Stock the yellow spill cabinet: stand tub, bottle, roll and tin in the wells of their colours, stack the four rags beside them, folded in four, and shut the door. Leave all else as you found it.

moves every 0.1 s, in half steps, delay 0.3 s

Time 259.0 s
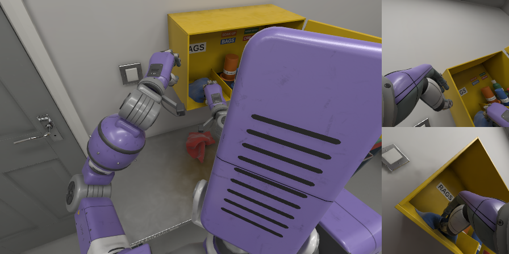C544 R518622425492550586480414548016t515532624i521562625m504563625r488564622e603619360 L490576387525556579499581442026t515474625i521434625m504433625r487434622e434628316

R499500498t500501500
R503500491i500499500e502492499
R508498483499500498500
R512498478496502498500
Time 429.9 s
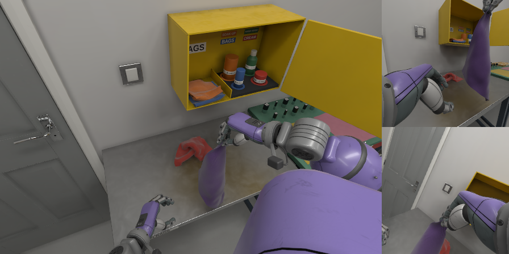C544 R523608346460590519438458566000t514543624i522550626m504551627r487547621e618611294 L483672322561570537519532407040t515481624i521426625m504426625r487425622e404648230

R478500496500462500500 L453498498492512481500e473444489
R475502495500464500500 L457500500492512481500e476438500
R472500495500464500500 L460500501494512480500e480430513
R469500494500464500500 L465500502493512478500e487430523
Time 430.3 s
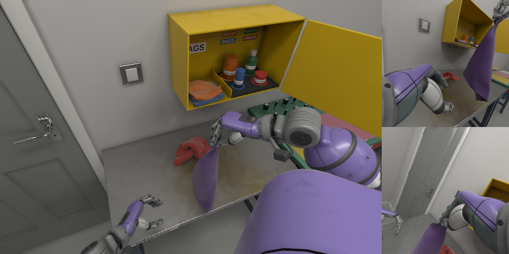C544 R518608344456589508423458548000t514543624i522550626m504551627r487547621e614613298 L474672321573563527515524404040t515481624i521426625m504426625r487425622e397637226

R468498492500462500500 L467500505491512480500e493430533
R466500492500462500500 L474502508491512480500e501438540
R464500490500464500500 L476504511492512481500
R463500491500464500500 L481504511492512481500
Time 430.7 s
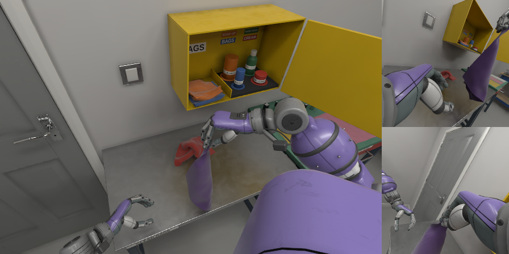C544 R512608342455589496413458527000t513543624i522550625m504552627r487547621e606616305 L467671321583552518510517402040t515481624i521426625m504426625r487425622e394623230

R463500491500464500500 L482504510491512480500
R461500492500462500500 L484504508491512480500
R463500491500462500500 L484504508491514480500
R462500490500464500500 L485504510494514480500
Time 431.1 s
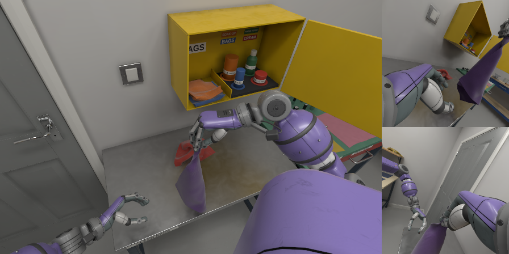C544 R504608340458589485409458504000t513544624i522549625m504552627r487547621e594618313 L462671323591540508504511401040t515481624i521426625m504426625r487425622e396616238

R463500491500464500500e436490524 L483506511494512480500
R463500491500464500500m501484491 L485506510491512480500e517528525
R463500491500464500500 L485504510491512480500
R462500490500464500500 L485506510491512480500
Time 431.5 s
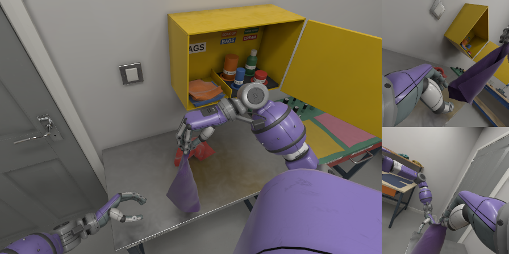C544 R497608338463589474412458480000t513544624i522549625m504552627r487547621e580618319 L459671325596527498496505400040t515481624i521426625m504426625r487425622e399617245

R464500490500466500500 L485504510494510480500
R477500494500478500500 L492504506497506488500
hold
hold
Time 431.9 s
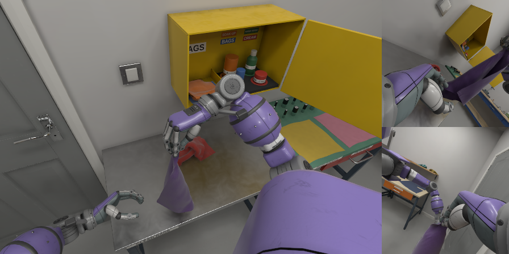C544 R490608336471589465419458459000t512544624i521549625m503552627r487547621e566615322 L456672326598513488488500401040t515481624i521426625m504426625r487425622e404623251

hold
hold
L498500501
hold
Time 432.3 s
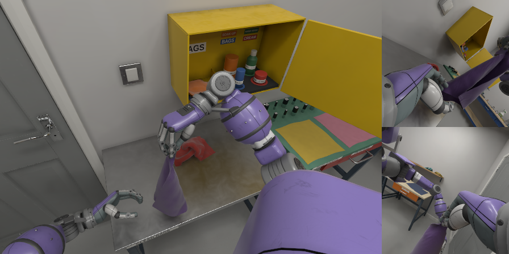C544 R489608335472589464421458455000t512544624i521549625m503552627r487547621e563614323 L456672326599511487487500401040t515481624i521426625m504426625r487425622e404624251

hold
hold
hold
hold
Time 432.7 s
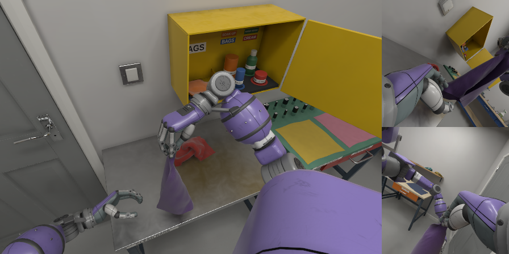C544 R489608335472589464421458456000t512544624i521549625m503552627r487547621e563614323 L456672327599511487487500401040t515481624i521426625m504426625r487425622e404624251

R501500502 L501502502
hold
R501500502
hold
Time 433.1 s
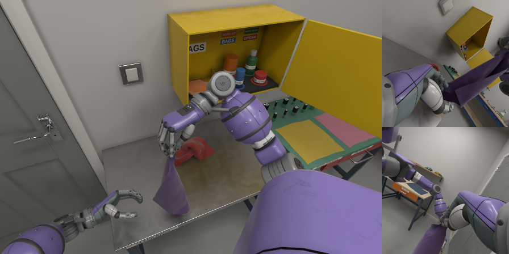C544 R489608336472589464421458456000t512544624i521549625m503552627r487547621e563614323 L456672327599511487487500401040t515481624i521426625m504426625r487425622e405624252

hold
hold
hold
hold
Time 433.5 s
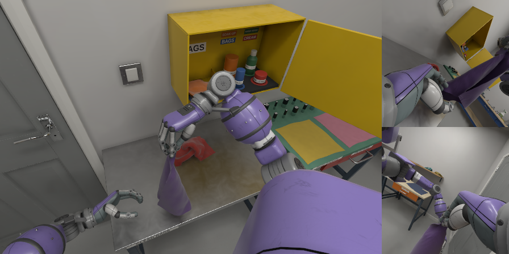C544 R489608336472589464421458456000t512544624i521549625m503552627r487547621e563614323 L456672327599511487487500401040t515481624i521426625m504426625r487425622e405624252

hold
hold
hold
hold
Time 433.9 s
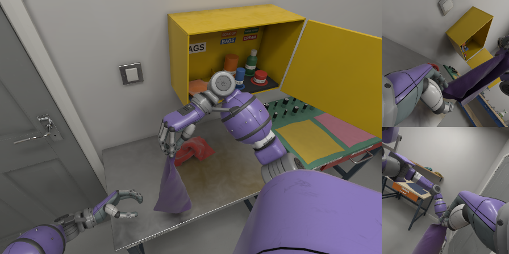C544 R489608336472589464421458456000t512544624i521549625m503552627r487547621e563614323 L456672327599511487487500401040t515481624i521426625m504426625r487425622e405624252

hold
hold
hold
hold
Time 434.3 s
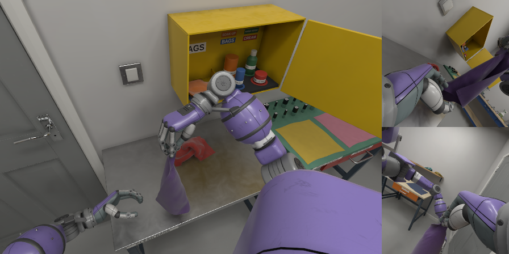C544 R489608336472589464421458456000t512544624i521549625m503552627r487547621e563614323 L456672327599511487487500401040t515481624i521426625m504426625r487425622e405624252

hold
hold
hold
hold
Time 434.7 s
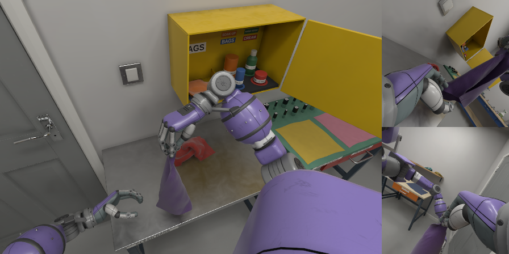C544 R489608336472589464421458456000t512544624i521549625m503552627r487547621e563614323 L456672327599511487487500401040t515481624i521426625m504426625r487425622e405624252

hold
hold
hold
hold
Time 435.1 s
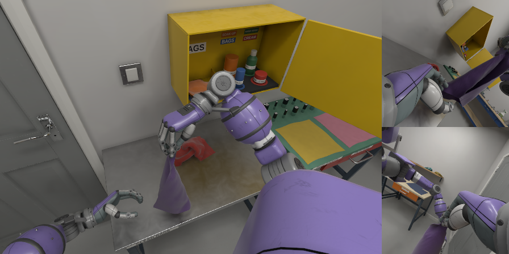C544 R489608336472589464421458456000t512544624i521549625m503552627r487547621e563614323 L456672327599511487487500401040t515481624i521426625m504426625r487425622e405624252

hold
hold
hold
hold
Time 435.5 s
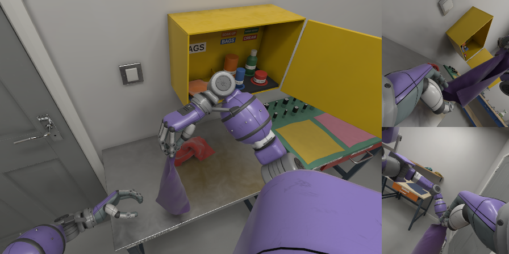C544 R489608336472589464421458456000t512544624i521549625m503552627r487547621e563614323 L456672327599511487487500401040t515481624i521426625m504426625r487425622e405624252

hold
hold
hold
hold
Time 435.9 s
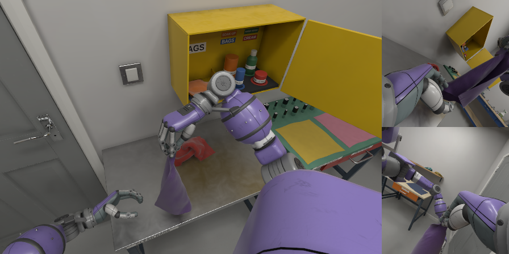C544 R489608336472589464421458456000t512544624i521549625m503552627r487547621e563614323 L456672327599511487487500401040t515481624i521426625m504426625r487425622e405624252

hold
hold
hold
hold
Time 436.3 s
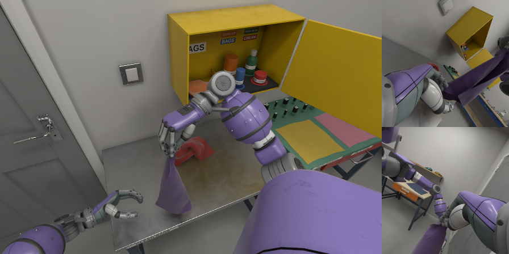C544 R489608336472589464421458456000t512544624i521549625m503552627r487547621e563614323 L456672327599511487487500401040t515481624i521426625m504426625r487425622e405624252

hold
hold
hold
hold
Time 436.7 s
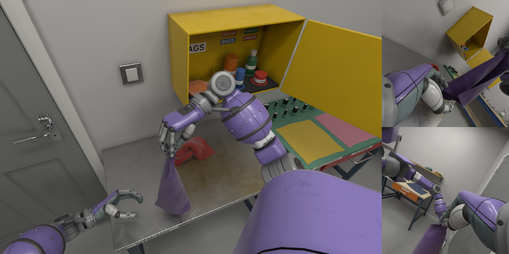C544 R489608336472589464421458456000t512544624i521549625m503552627r487547621e563614323 L456672327599511487487500401040t515481624i521426625m504426625r487425622e405624252

L512494504498504501500
L526488507499508503500
L533484509499510503500
L533486509501510502500
L532486508501510502500
L532486508501510504500
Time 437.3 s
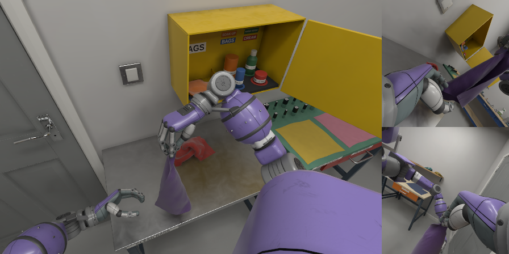C544 R489608336472589464421458456000t512544624i521549625m503552627r487547621e563614323 L459671328598512484483500401040t515481624i521426625m504426625r487425622e406623254

L519490507
hold
hold
L499500498
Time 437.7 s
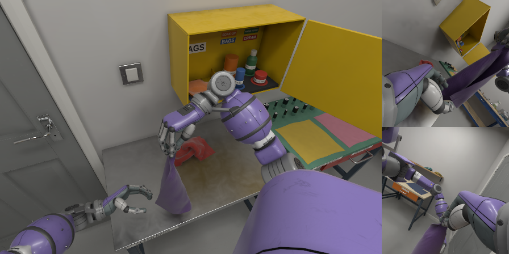C544 R489608336472589464421458456000t512544624i521549625m503552627r487547621e563614323 L465668329597513478478500403040t515481624i521426625m504426625r487425622e408621257

hold
hold
hold
L511500498501502502500
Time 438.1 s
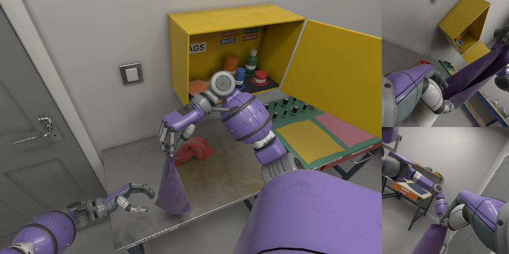C544 R489608336472589464421458456000t512544624i521549625m503552627r487547621e563614323 L466668329596514477477500403040t515481624i521426625m504426625r487425622e408621257

L523500494502502503500
L529500493502502506500
L529500493502502506500e496498493
L529500493502502506500e496500493
L526502492502502506500
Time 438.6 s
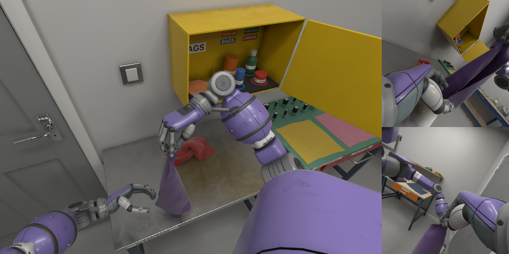C544 R489608336472589464421458456000t512544624i521549625m503552627r487547621e563614323 L469668328596516476476500403040t515481624i521426625m504426625r487425622e408620257

L517500496
hold
hold
hold
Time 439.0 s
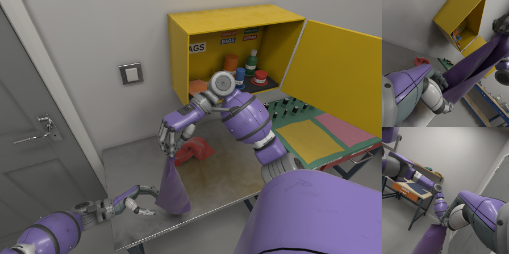C544 R489608336472589464421458456000t512544624i521549625m503552627r487547621e563614323 L474668327595520475474500403040t515481624i521426625m504426625r487425622e407620257

hold
Lt500495500i500505500m500504500r500506500
hold
Lt500495500i500505500m500504500r500506500
Lt500496500i500505500m500504500r500506500
Lt500496500i500505500m500504500r500506500
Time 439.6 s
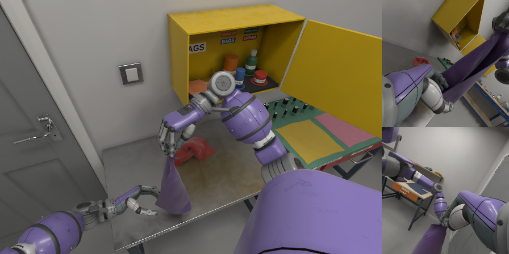C544 R489608336472589464421458456000t512544624i521549625m503552627r487547621e563614323 L474668327595520475474500403034t515477624i521429625m504429625r487430622e407619257

Li500505500m500504500r500506500
Lt500496500i500505500m500504500r500506499
Lt500496500i500505500m500504500r500506500
Lt500496500i500505500m500504500r500506500
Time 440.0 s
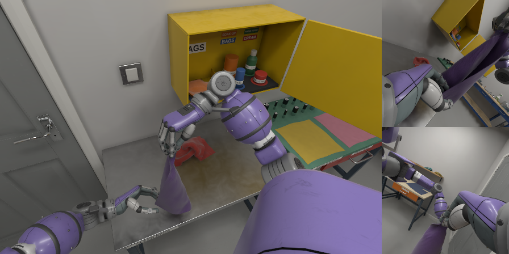C544 R489608336472589464421458456000t512544624i521549625m503552627r487547621e563614323 L474668327595520475474500403024t515473624i521435625m504433625r487437622e407619257

Lt500496500i500505500m500504500r500505500
Lt500496500i500505500m500504500r500506500
Lt500496500i500505500m500505500r500505500
Lt500496500i500506500m500505500
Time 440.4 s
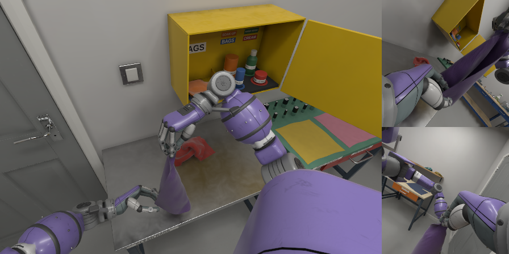C544 R489608336472589464421458456000t512544624i521549625m503552627r487547621e563614323 L474668327595520475474500403014t515468624i521441626m504438625r487444622e407619257

Lt499496500i500506500m500505500
Lt499495500m500505500
Lt500495500i500504499m500505500r500502500
Lt500495500i500505498m500505500r500504500
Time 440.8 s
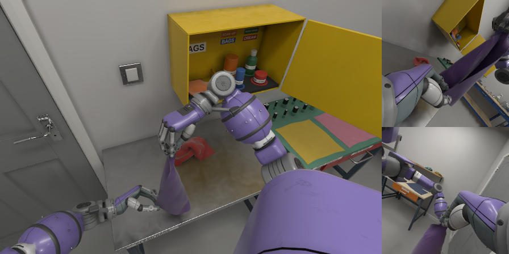C544 R489608336472589464421458456000t512544624i521549625m503552627r487547621e563614323 L474668327595520475474500403003t515464624i521447626m504444625r487449622e407619257

Lt500493500m500505500
Lm500505500
Lt502482493i498511496m501504497
Lt504467484i497520491m501509494
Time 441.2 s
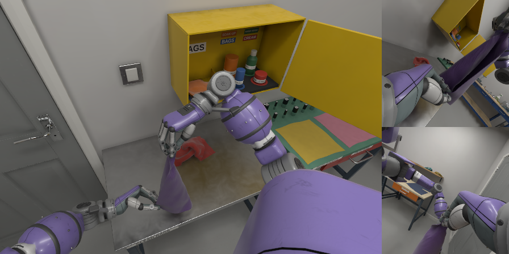C544 R489608336472589464421458456000t512544624i521549625m503552627r487547621e563614323 L474668327595520475474500403000t514462626i522449626m504449626r487452622e407619257

Lt507456474i496527486m501512492
Lt507457475
hold
hold
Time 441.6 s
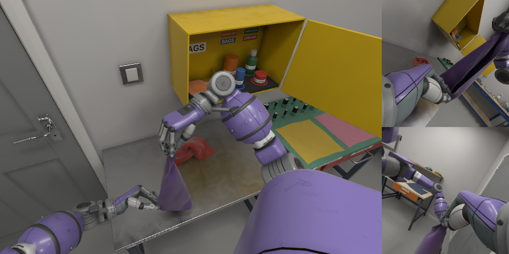C544 R489608336472589464421458456000t512544624i521549625m503552627r487547621e563614323 L474668327595520475474500403000t514460625i521449626m504451625r487453622e407619257

Lt506458476
hold
hold
hold
